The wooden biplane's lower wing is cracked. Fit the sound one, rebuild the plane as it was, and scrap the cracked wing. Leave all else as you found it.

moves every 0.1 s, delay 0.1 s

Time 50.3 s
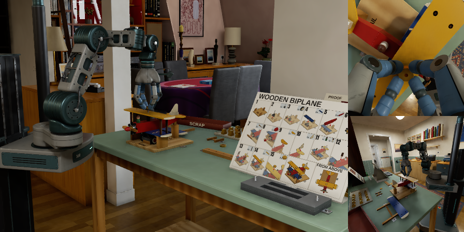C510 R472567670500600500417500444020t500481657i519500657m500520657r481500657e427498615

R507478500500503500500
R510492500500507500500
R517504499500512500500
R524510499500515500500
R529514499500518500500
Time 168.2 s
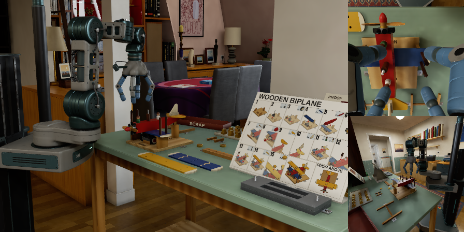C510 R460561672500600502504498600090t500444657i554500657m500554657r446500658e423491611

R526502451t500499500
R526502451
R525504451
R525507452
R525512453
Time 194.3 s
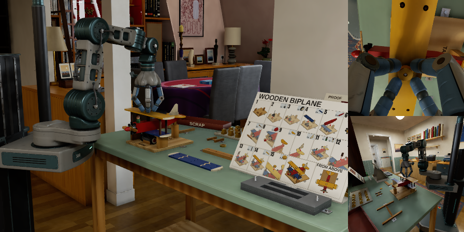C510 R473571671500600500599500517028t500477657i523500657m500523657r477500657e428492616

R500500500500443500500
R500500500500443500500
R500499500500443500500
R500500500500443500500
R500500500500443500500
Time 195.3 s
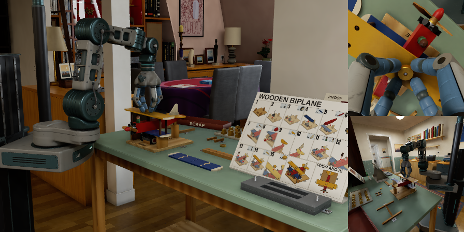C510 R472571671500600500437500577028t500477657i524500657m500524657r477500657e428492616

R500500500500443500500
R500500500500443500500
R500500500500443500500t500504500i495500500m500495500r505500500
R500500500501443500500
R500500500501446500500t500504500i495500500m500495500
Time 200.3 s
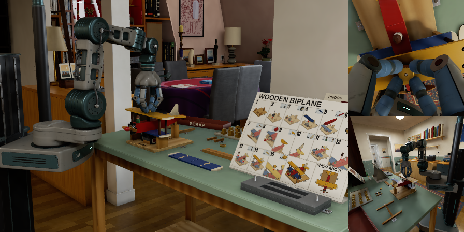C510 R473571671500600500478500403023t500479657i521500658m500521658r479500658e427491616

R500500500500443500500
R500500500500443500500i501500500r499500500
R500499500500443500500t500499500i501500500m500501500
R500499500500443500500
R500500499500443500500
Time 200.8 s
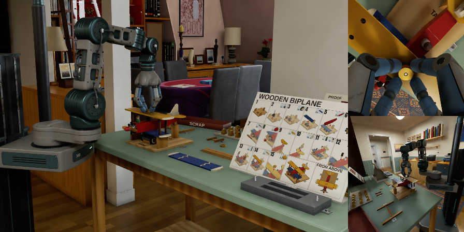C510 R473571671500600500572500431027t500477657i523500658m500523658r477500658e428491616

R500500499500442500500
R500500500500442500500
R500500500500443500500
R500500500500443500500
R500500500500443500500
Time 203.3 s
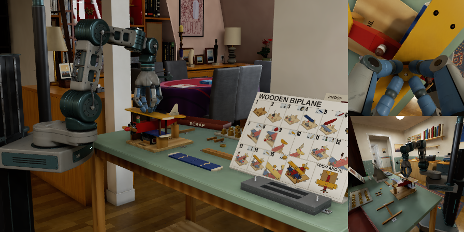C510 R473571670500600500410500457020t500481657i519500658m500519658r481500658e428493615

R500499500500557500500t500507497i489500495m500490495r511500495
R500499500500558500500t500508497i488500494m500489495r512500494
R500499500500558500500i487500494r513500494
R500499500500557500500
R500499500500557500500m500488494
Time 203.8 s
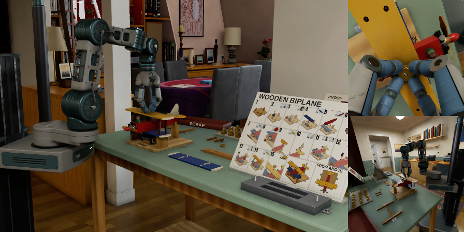C510 R473571670500600500412500547019t500481657i519500657m500519657r481500657e428493615

R500499500500557500500
R500500500500558500500
R500500500500558500500
R500499500500557500500
R500499500500557500500
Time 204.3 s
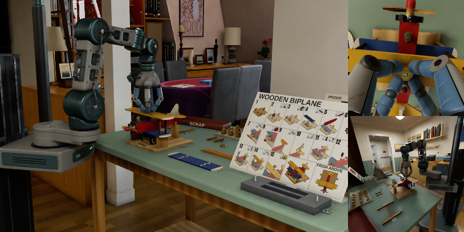C510 R473571671500600500497500600019t500481657i519500657m500519657r481500657e428492615

R500499500500557500500
R500499499500557500500
R500499499500557500500e502502498
R500499500500557500500
R499499499501557500500
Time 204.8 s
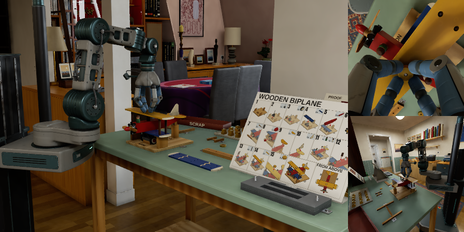C510 R473571670500600499589500545019t500481657i519500657m500519657r481500657e428492616

R500500501501557500500
R500499500500558500500
R500499499500558500500
R500500500500557500500
R500499500500557500500
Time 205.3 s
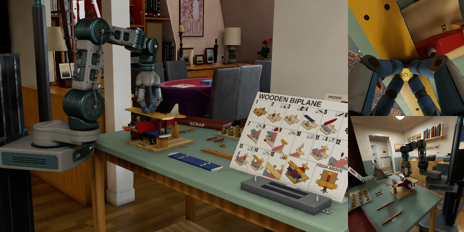C510 R473571670500600500589500454019t500481657i519500657m500519657r481500657e428492616

R500499500500557500500
R499499500500557500500
R499499499500557499500
R500500500500557499500
R500499500500554500500
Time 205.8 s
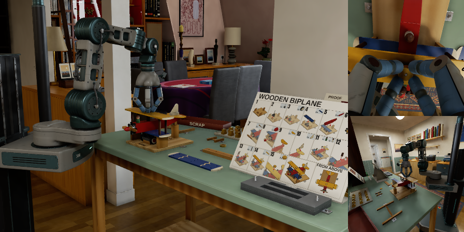C510 R472571670500600500496500400019t500481657i519500658m500519657r481500657e428492616

R500499500500535500500
hold
R500499500500502500500
Rt500505498i491500496m499492497r509500496
hold
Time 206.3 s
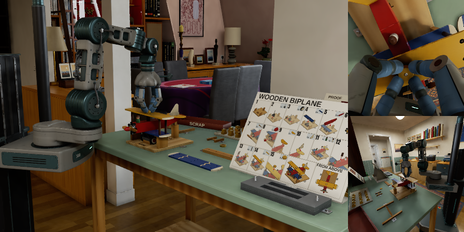C510 R473571670500600500455500410019t500481657i519500658m500519657r481500657e427491616

Rt500503499i495500498m500496498r505500498
R500500500500499500500t500501500i499500500m500500499r501500500
R500499500500486500500t500498500i502500500m500502500r498500500
R500499500500465500500t500496500i504500500m500503500r497500500
R499500500500449500500
R499500500500443500500
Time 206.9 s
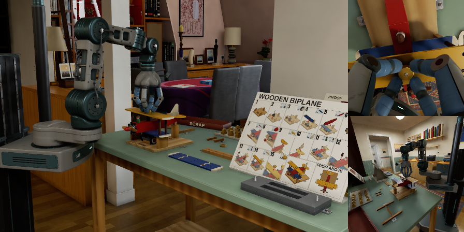C510 R473571671500600500487500401026t500478658i522500658m500522658r478500658e427491616

R500499500500443500500
R500499499500443500500
R500499499500443500500
R500500500500443500500
R500500500500443501500r499500500
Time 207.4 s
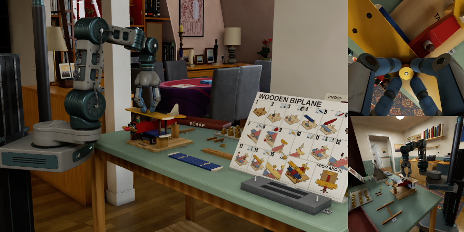C510 R472571670500600500579500439028t500476658i523500658m500523657r477500658e427491616

R500500500500443501500m500501500
R500500500500443500500
R500500500500442500500
R500500500500443500500
R500500500500443500500
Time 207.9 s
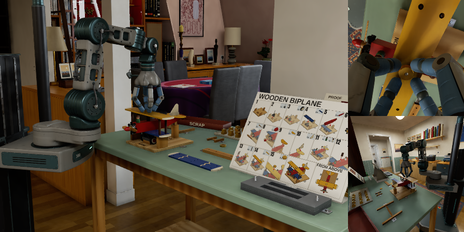C510 R472571670500600500593500538028t500476658i523500658m500524657r476500658e428492616

R500500500500443500500
R500500500500443500500
R500500500500443500500
R500499500500443500500
R500499500500443500500
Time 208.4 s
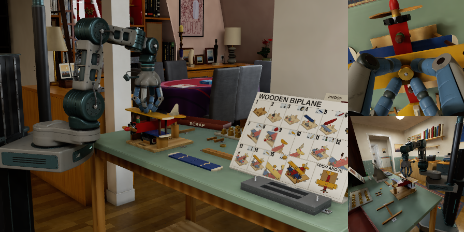C510 R473571670500600500515500599028t500476658i523500658m500524658r476500658e428492616

R500500500500443500500
R500501500500443499500
R500501500500442499500
R500500500500443500500
R500500500500443500500
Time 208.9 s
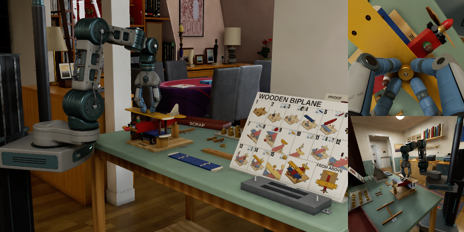C510 R473571670500600500422500562028t500476658i523500658m500524658r476500658e428492615

R500500500500443500500
R499500500500443500500
R500500500500443500500t500506500i494500500m500495500r506500500
R500500500500443500500
R500500500500455500500t500506500i494500500m500495500r506500500
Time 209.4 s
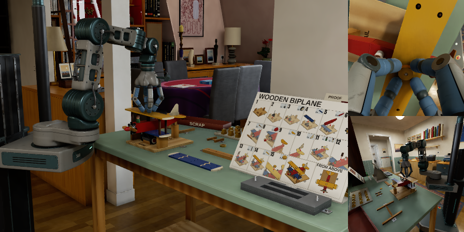C510 R473571670500600500406500465024t500479658i521500658m500522658r479500658e428492615

R500500500500478499500t500502499i498500499m500499500r502500499
R500501500500507499500t500505497i493500496m500495497r507500496
R499501499500535500500t500508496i488500494m500490495r511500494e500504497
R500500500500551500500t500509495i486500493m500487493r514500493
R499500499500557500500
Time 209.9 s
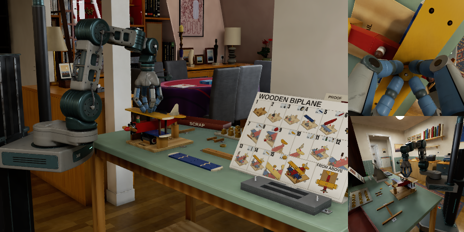C510 R473571670500600500406500467020t500481658i519500658m500520657r481500658e428493615

R500500501500558500500m500488494
R500500500500557500500
R500499500500557500500t500508497
R500499500500557500500
R500500500500558500500
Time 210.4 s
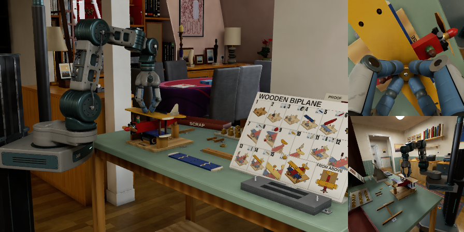C510 R473571670500600500417500556019t500481657i519500658m500519657r481500657e428493615

R500500500500558500500
R500500500500557500500
R500500500500557500500
R500499500500557500500
R500499500500557500500
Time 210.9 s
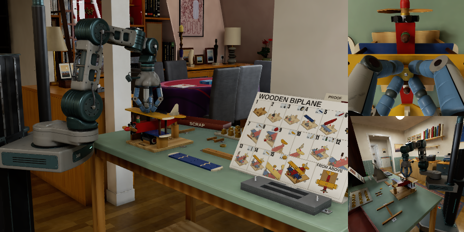C510 R473571670500600500517500599019t500481657i519500658m500519657r481500657e428492615

R500500500500557500500
R500500500500557500500
R500499500500557500500
R500499500500558500500
R500499500500558500500
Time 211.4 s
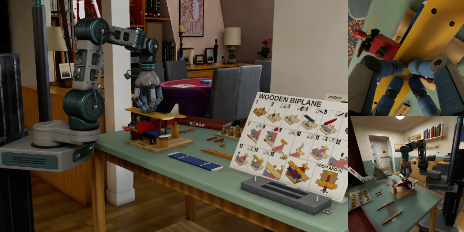C510 R473571671500600500589500545019t500481657i519500658m500519657r481500657e428492616

R500499500500557500500
R500499499500557500500
R500500499500557499500
R500500500500557499500
R500499500500557500500e501502498
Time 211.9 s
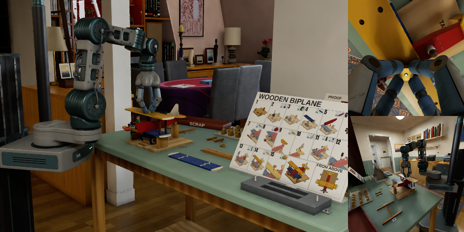C510 R473571670500600500578500437019t500481657i519500658m500519657r481500657e428492616

R500499500500558500500
R500499499500558500500
R500500500500557500500
R500500500500557500500
R499499499500545500500
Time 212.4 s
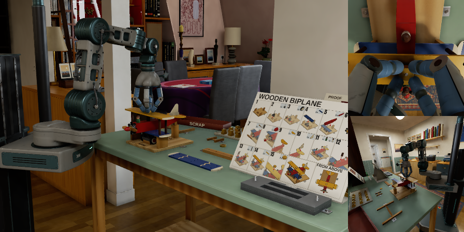C510 R473572671500600500485500401019t500481657i519500658m500519657r481500657e428492616

R499499500500523500500
hold
hold
hold
Rt500504498i493500497m500494498r507500497
R500499500500495500500t500499500i499500500m500499500r499500500
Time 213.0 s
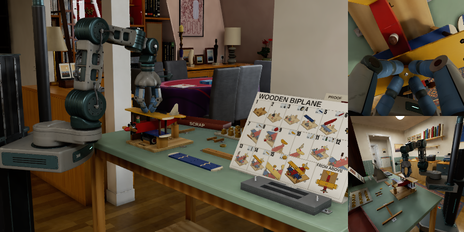C510 R472571670500600500456500410019t500481657i519500658m500519657r481500657e427492616

R500499500500476500500t500498500i502500500m500502500r498500500
R500499500500455500500t500496500i504500500m500504500r496500500
R500499499500445500500
R500500499500443500500
R500500500500443500500m500499500
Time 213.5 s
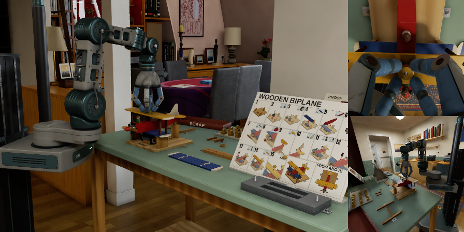C510 R473571670500600500508500400026t500477658i523500658m500523657r477500658e428492616

R500499500500443500500m500499500
R500499500500443500500
R500500500500443500500m500501500
R500500500500442500500
R500500500500442501500
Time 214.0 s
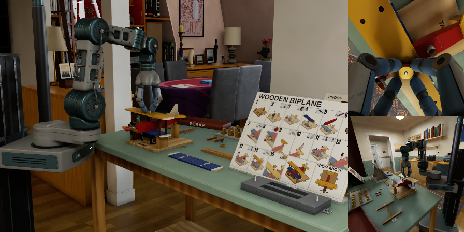C510 R473571670500600500590500456027t500477658i524500658m500523657r476500658e428492616

R500500500500443501500
R500500500500443500500
R500500500500443500500
R500500500500443500500
R500500500500443500500
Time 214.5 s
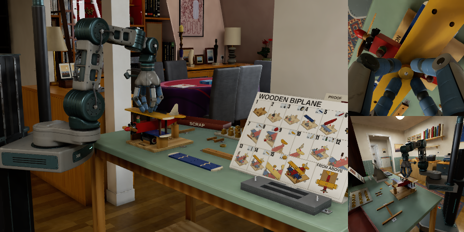C510 R472571670500600500583500556028t500477658i524500658m500524657r476500658e428492616

R500500500500443500500
R500500500500443500500
R500500500500443500500
R500500500500443500500
R499500500500443500500
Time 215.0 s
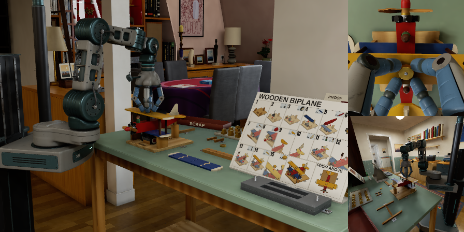C510 R473571670500600500494500600028t500477658i524500658m500524657r476500658e428492616

R500501500500443500500
R500501500500443499500
R500500500500443499500
R500500500500443500500
R500500500500443500500
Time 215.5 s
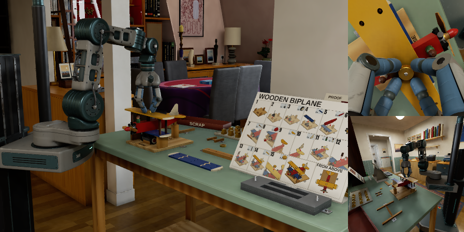C510 R473571670500600500411500545028t500477658i524500658m500524657r476500658e428492615

R500500500500443500500t500505500i494500499m500495500r506500500
R499500500500443500500
R500500500500446500500t500506500i494500500m500495500
R500500500500466500500t500500499i499500500m500495500r501500500
Rt500504498i495500498m500496498r506500497
